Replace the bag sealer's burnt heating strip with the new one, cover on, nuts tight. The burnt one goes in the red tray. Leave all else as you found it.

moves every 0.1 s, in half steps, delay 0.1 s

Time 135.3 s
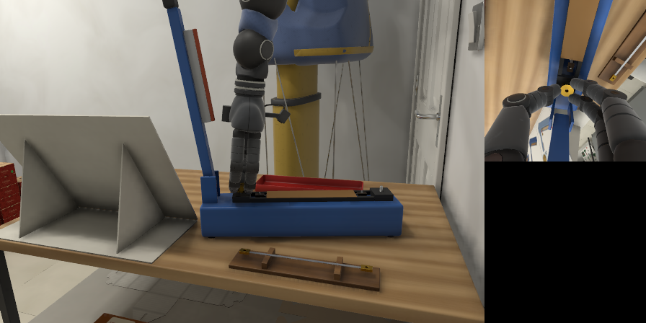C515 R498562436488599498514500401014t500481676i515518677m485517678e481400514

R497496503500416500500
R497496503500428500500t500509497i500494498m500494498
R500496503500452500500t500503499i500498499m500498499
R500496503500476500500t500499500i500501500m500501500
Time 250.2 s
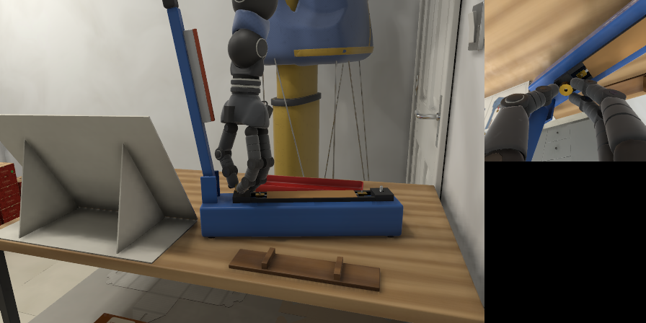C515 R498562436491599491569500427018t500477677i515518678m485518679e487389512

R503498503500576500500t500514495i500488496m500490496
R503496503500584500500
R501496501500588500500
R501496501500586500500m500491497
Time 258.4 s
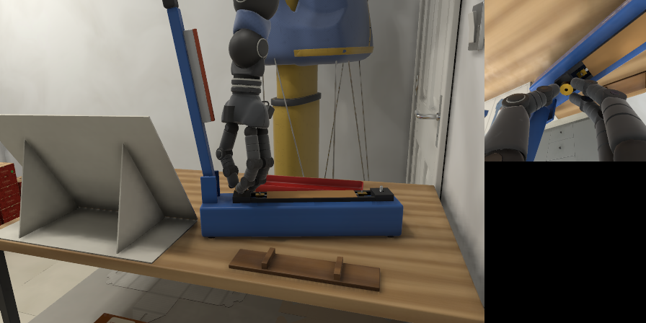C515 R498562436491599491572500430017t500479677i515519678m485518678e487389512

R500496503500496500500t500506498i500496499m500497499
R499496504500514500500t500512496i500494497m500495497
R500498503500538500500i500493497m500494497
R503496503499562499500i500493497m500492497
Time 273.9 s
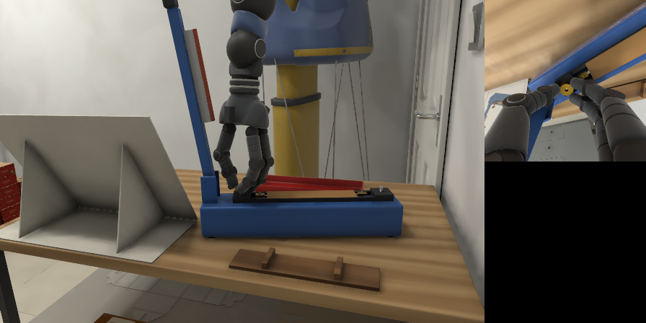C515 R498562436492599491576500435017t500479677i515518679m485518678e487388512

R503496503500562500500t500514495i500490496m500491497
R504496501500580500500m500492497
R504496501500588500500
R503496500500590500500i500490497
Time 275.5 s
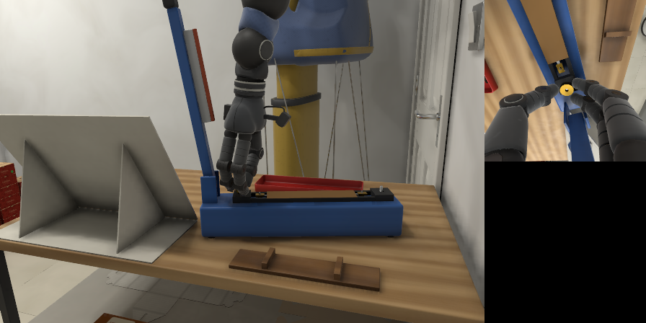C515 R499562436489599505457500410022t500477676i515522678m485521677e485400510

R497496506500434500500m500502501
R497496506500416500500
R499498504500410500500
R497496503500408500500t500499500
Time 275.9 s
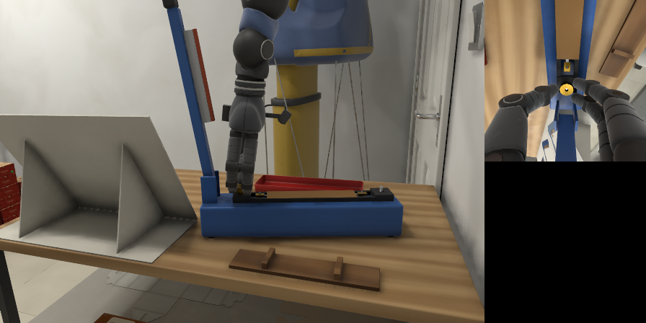C515 R498562436488599501498500400024t500476676i515523678m485523678e485397511

R496496504500410500500t500504500i500495500m500496500
R497496506499418499500i500494500m500495500
R499496504499430499500t500504500m500495500
R497496503500454500500t500504500i500494500m500495500
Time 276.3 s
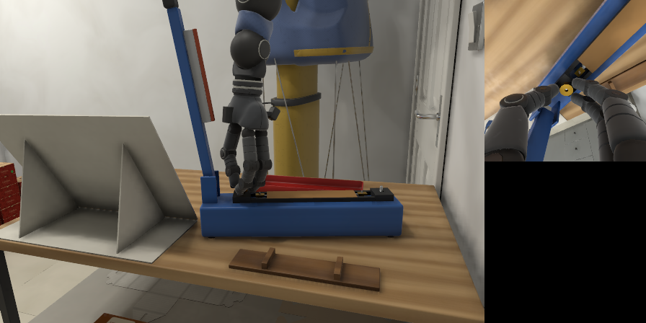C515 R498562436490599494554500416022t500477676i515521678m485521678e486390512

R500496503500478500500t500499500i500499499m500495500
R500496503499496499500t500501499i500497498m500498499
R500498503499512499500t500506498i500494498m500496498
R500498503500538500500t500510497i500493498m500495498
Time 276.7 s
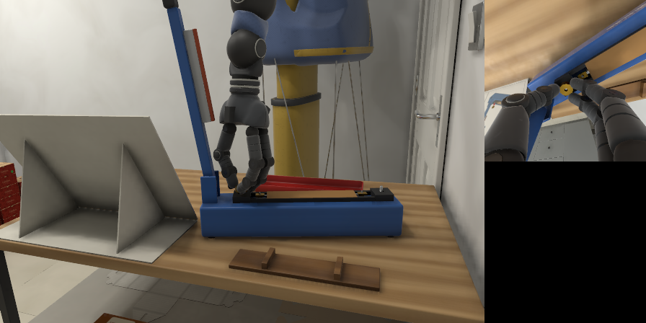C515 R498562436492599491576500435016t500478677i515518678m485517679e487388512

R500496503500562500500m500494498
R503496503500580500500t500509497i500493498m500493498
R501496501500588500500t500509496i500492497m500492497
R503496500500590500500t500510496i500491497m500491497
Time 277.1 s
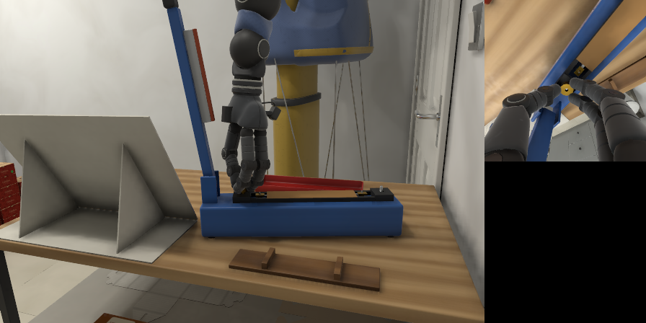C515 R498562436489599495543500410013t500481676i515517678m485517678e486392512

R501498501500590500500t500511496i500491497
R501496501500582500500t500512496i500491497m500491497
R501496501499570501500t500509497i500493498m500493498
R500498503499546501500t500503499i500498499m500498499
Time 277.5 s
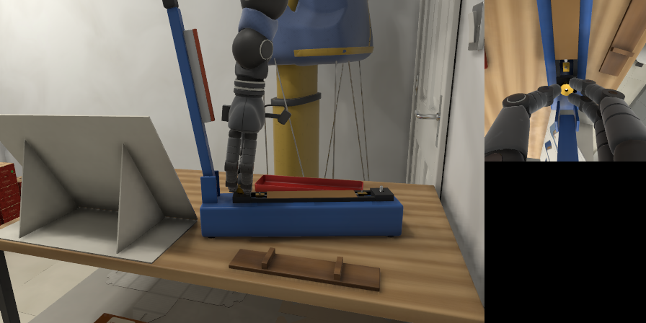C515 R499562436488599503479500402012t500481676i515516678m485516678e485398511

R500496503500522500500t500499500i500501500m500501500
R500496503500508500500t500497500i500502500m500502500
Rt500496500i500503500m500503500
Rt500496500i500504500m500504500
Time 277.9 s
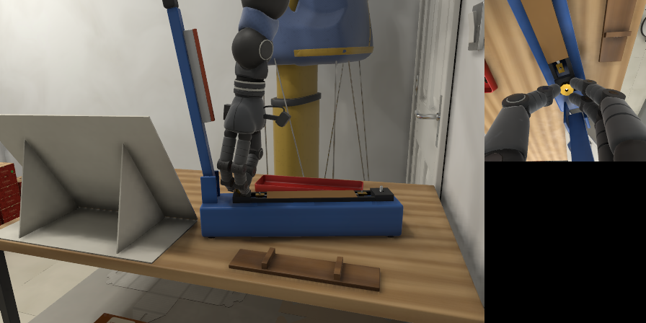C515 R499562436489599505457500410015t500480676i515518678m485518678e485400510

hold
Rt500499500
Ri500502500m500502500
Ri500502500
Rt500499500
Rm500501500
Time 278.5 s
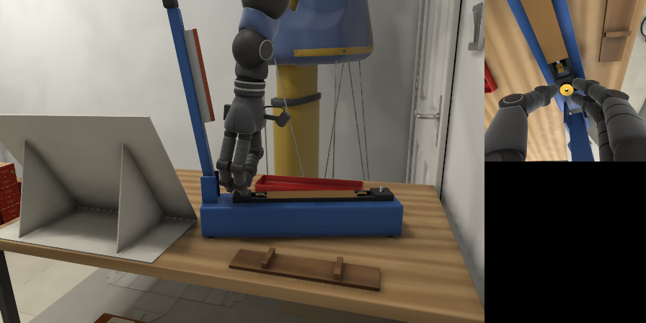C515 R499562436489599505457500410024t500476676i515523678m485522678e485400510

hold
R500498503500494500500
R499498504500464500500
R499498504500432500500
R497496506500414500500
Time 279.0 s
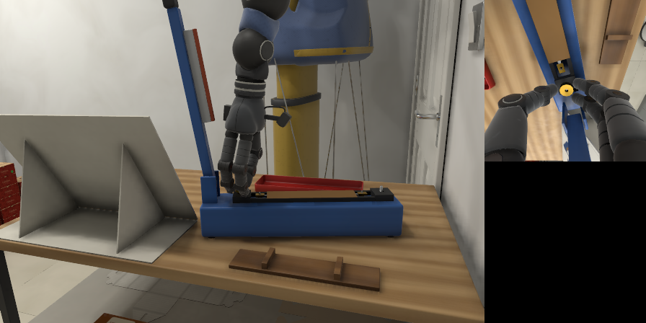C515 R499562436488599504468500405026t500475676i515523678m485523678e485400510

R499496507500408500500t500504500i500495500m500495500
R499496504500414500500i500494500m500494500
R497496503500428500500t500504500
R499496504500452500500t500504500i500494499m500494499
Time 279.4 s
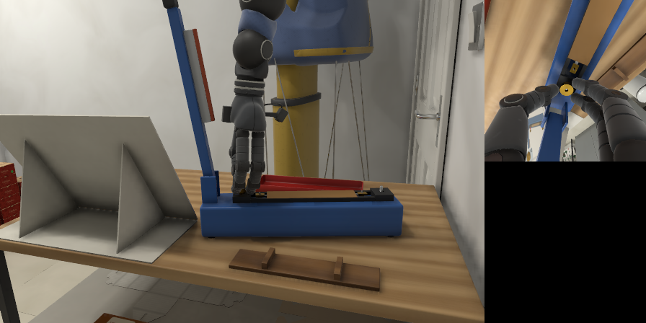C515 R498562436488599496532500405020t500478676i515520678m485520678e486394511

R497496503499478499500t500505501i500494500m500494500
R499496501499498499500t500501500i500499500m500499500
R500496503500512500500t500505498i500497499m500497499
R500498503500538500500t500509495i500493496m500493496
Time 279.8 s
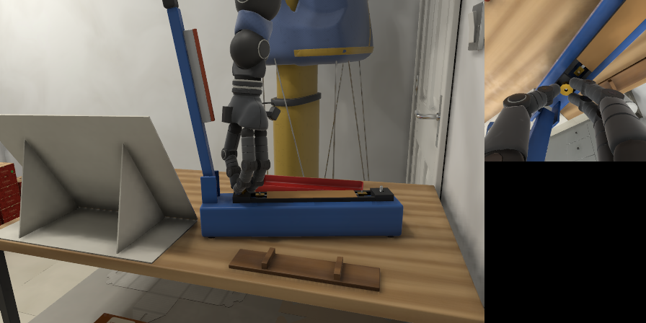C515 R498562436490599493552500414014t500480678i515517679m485516679e486391512

R501498501499564499500t500509496i500493497m500493497
R501496501499582499500
R501496501500590500500t500510496i500493497m500493497
R501496501500584500500t500511496i500492497
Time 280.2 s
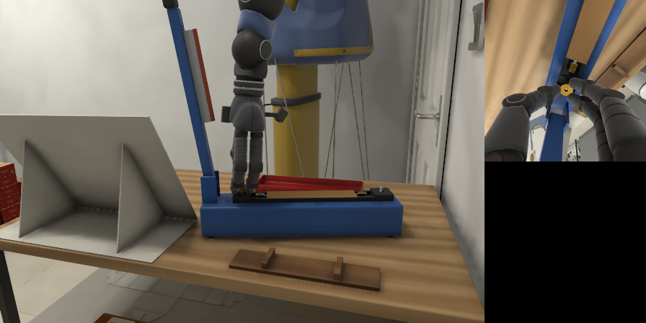C515 R498562436488599498512499401012t500481676i515516678m485515678e485395511

R501496501500570500500t500508497i500494498m500494498
R501496501500546500500t500503499i500498499m500498499
R500496503500524500500t500499500i500501500m500501500
R500496503500510500500t500498500i500502500m500502500
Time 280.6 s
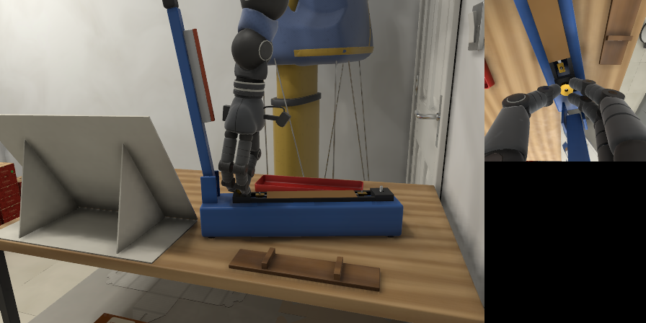C515 R499562436489599505461500408013t500481676i515516678m485516678e485400511

Rt500496500i500503500m500503500
Rt500496500i500504500m500504500
Ri500504500m500504500
Rt500499500i500504500m500504500
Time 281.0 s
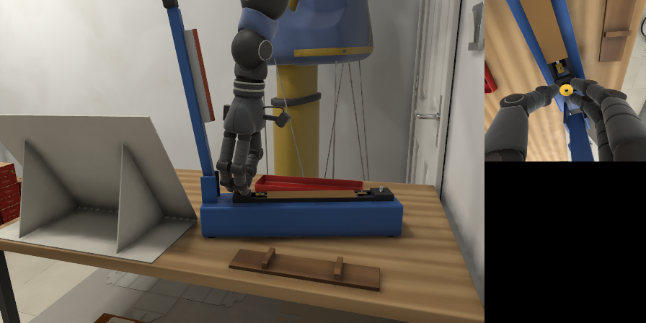C515 R499562436489599505457500410019t500477676i515519678m485519678e485400510

R500496503500494500500
R499496504500464500500m500502500
R497496506500432500500
R497496506499412501500
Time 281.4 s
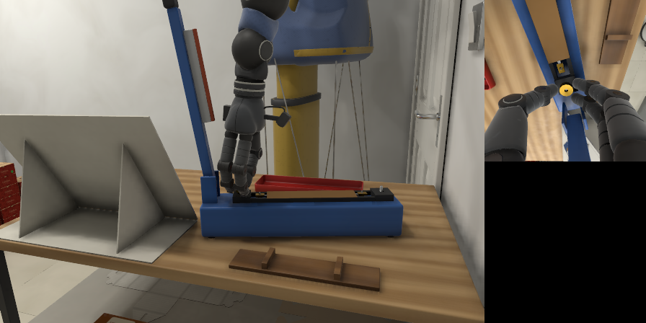C515 R499562436489599504468500405024t500476676i515523678m485523678e485400510

R500496506499408501500t500503500i500496500m500496500
R499496504500416500500t500504500i500495500
R497496503500428500500t500504500m500496500
R499498504500452500500t500504500i500495500m500496500
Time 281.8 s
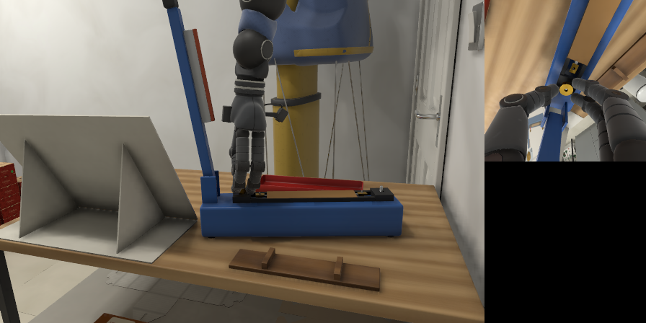C515 R498562436488599496532500405020t500478676i515520678m485521678e486393511

R499496504500476500500t500499500i500495500m500496500
R500496503499496499500t500499500i500495500m500496500
R500496503499514499500t500503499i500498499m500499499
R500496503500540500500t500509497i500496498m500497498
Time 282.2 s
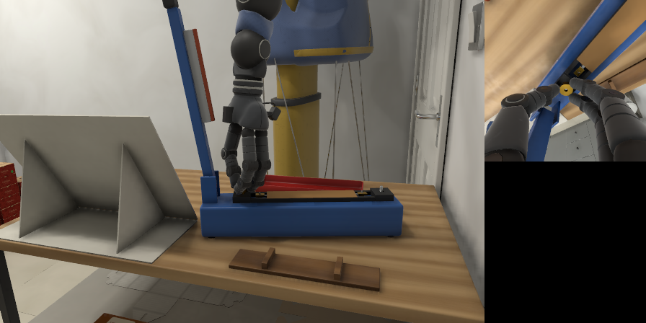C515 R498562436490599493552500415016t500478677i515517679m485517678e486391511

R500496503500564500500t500514495i500493496m500493497
R501496501500580500500t500511496
R501496501500588500500t500511496i500492497m500493498
R500496500499584499500
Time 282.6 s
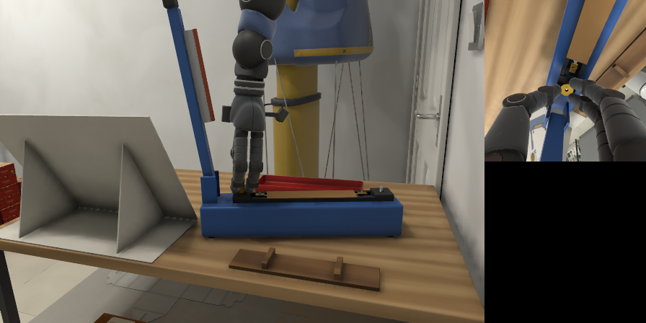C515 R498562436488599498512500401012t500482676i515516678m485516677e485395511

R500496500499572499500t500508497i500493497m500495498
R500496503500548500500t500503499i500498499m500499499
R500496503500524500500t500499500i500501500m500501500
R500496503500510500500t500498500i500502500m500502500
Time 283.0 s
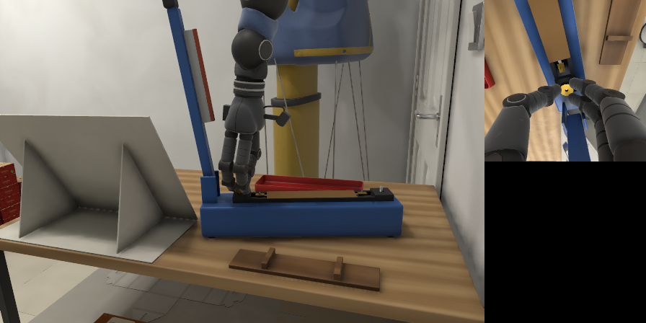C515 R499562436489599504461500408012t500482676i515516678m485516677e485400511

Rt500497500i500503500m500503500
Rt500497500i500504500m500504500
Rt500497500
Rt500499500
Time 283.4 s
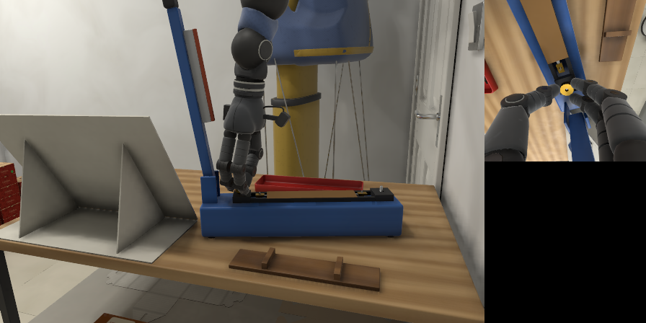C515 R499562436489599505457500410018t500478676i515520678m485519677e485400510

Rt500499500i500502500m500502500
Rt500499500m500502501
hold
Rt500499501i500501500
Rm500501500
R500496503500492500500t500499500
R500498503500460500500
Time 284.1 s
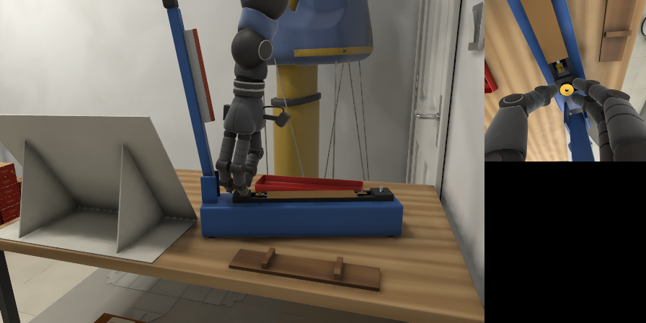C515 R499562436489599505457500410024t500476677i515523678m485523678e485400510

R499498504499424501500
R497496506499402501500
R497496506500398500500t500504500i500496500m500496500
R497496506500406500500i500495500e501488501
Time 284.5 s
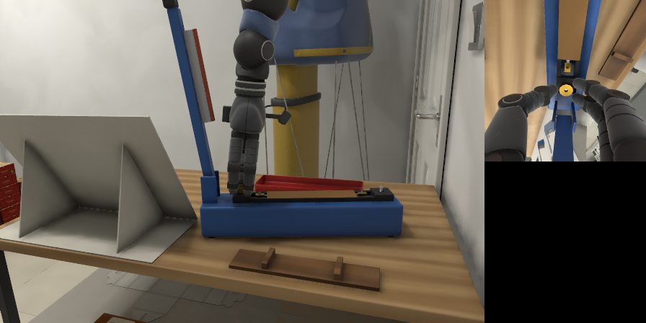C515 R498562436488599499505500400025t500475676i515523678m485523678e485396511

R496496504500420500500t500504500m500496500
R497496503500446500500t500504500i500495500m500495500
R499496501500474500500t500501500i500495500
R501496501499496499500t500499500i500499500m500495500
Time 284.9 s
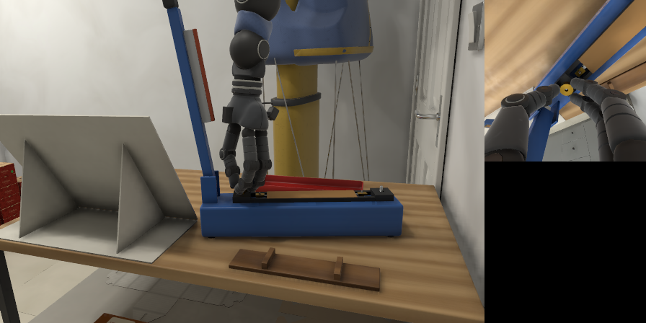C515 R498562436490599493559500420017t500479676i515519678m485519678e486391512

R500498503499510499500t500503499i500498499m500499499
R500498503500534500500t500509497i500495498m500497498
R501498504500556500500t500513496i500492497m500495498
R503496503500570500500t500510496i500493497
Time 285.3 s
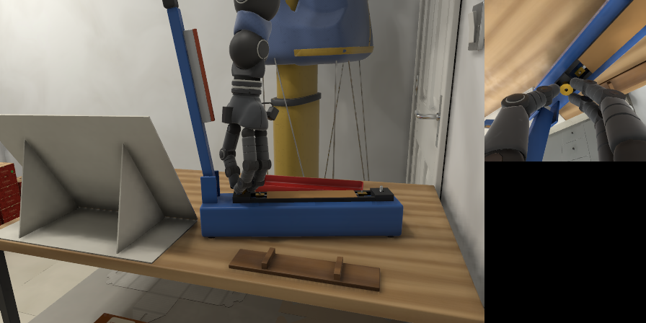C515 R498562436490599493552500415015t500480676i515517678m485517678e485392512

R503496500500578500500t500509496i500493497m500494498
R503496500500574500500t500510496i500492497m500493498
R501496501500562500500i500492497m500493497
R501496501500540500500t500511496i500492497
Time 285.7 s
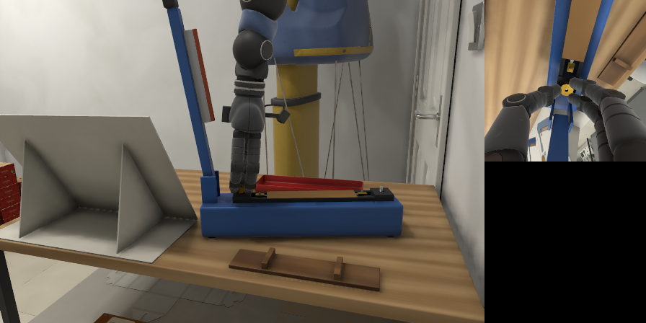C515 R498562436488599500501500400012t500481676i515516677m485516677e485397511

R501496501500522500500
hold
R500496503
hold
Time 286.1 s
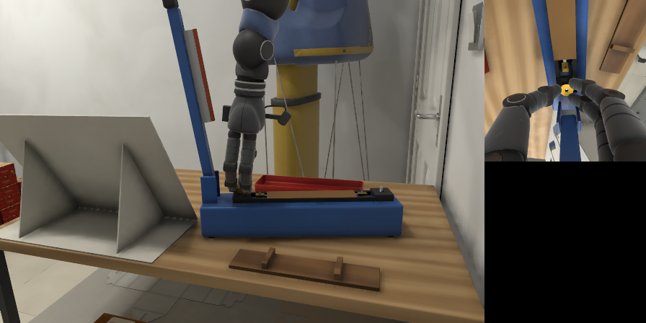C515 R499562436488599503480500402011t500482676i515516677m485516677e484399511

hold
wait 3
R500496503497514500500
R500496503497526500500
R500496500500532500500
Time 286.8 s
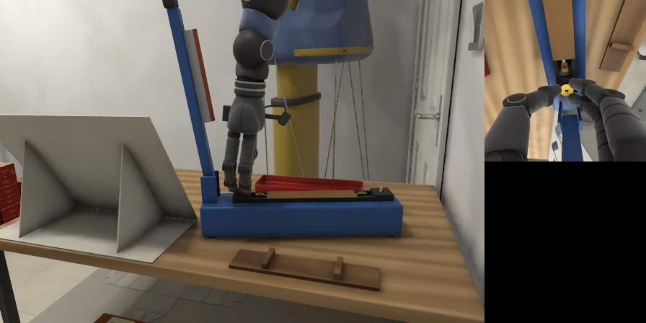C515 R499562436488599503474499403011t500482676i515516677m485516677e484399511

R500496500500532500500
R501496501499522499500
hold
hold
